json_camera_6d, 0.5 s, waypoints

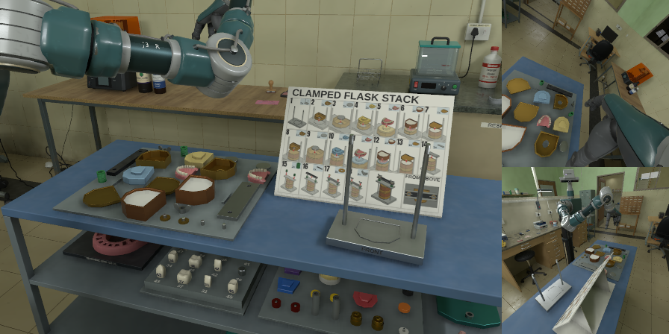R -101 -302 1108, 2 91 40, -81 -22 54, 96, tips 15 -12 123, 24 105 124, 6 106 125, -10 40 66, -21 39 60. Base. Camera 1397, -2 -91 -41
{"arm": {"position": [-0.101, -0.302, 1.108], "rotation": [-0.585, 0.336, -0.738, -0.811, -0.224, 0.540], "gripper": 0.096, "thumb": [0.015, -0.012, 0.123], "index": [0.024, 0.105, 0.124], "middle": [0.006, 0.106, 0.125], "ring": [-0.010, 0.040, 0.066], "little": [-0.021, 0.039, 0.060]}, "base": [0.000, 0.000, 0.000]}

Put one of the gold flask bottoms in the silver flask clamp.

{"arm": {"position": [-0.099, -0.253, 1.130], "rotation": [-0.585, 0.336, -0.738, -0.811, -0.224, 0.541], "gripper": 0.089, "thumb": [0.015, -0.005, 0.125], "index": [0.024, 0.100, 0.126], "middle": [0.006, 0.102, 0.126], "ring": [-0.010, 0.041, 0.065], "little": [-0.021, 0.039, 0.058]}, "base": [0.000, 0.000, 0.000]}
